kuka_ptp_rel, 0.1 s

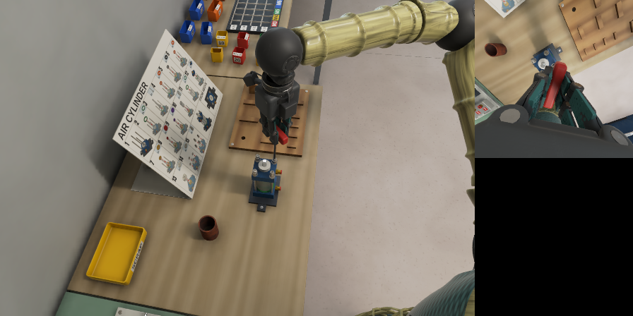R joints 131 48 78 106 -59 -100 -95, 633 -204 253, 0 0 -100, -45 -89 -1, 17. Torso joints 453. Base. Camera 403 276 921, 33 -46 -83, -86 -51 -7

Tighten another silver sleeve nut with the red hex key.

PTP_REL {A1 1.78, A2 -0.63, A3 -2.26, A4 -0.14, A5 0.94, A6 0.69, A7 10.71}
GRIP(0.0)
